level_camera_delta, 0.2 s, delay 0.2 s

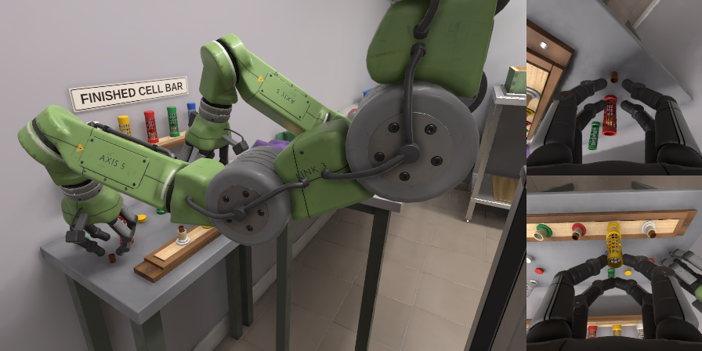R -140 259 616, -30 94 17, -54 -2 -84, 15, tips 18 -14 145, 18 17 146, -18 5 141, -18 -4 141. L -304 355 522, -3 94 34, -100 0 -8, 20, tips 19 18 146, 18 -18 147, -18 -18 146, -18 18 147. Base. Camera 1191, 0 38 92, 100 1 0

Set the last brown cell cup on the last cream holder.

R500521499499499500486t500528484i500457472m500470478r500531478 L500511501500500500491t500496500i500505500m500505500r500495500 B500500500
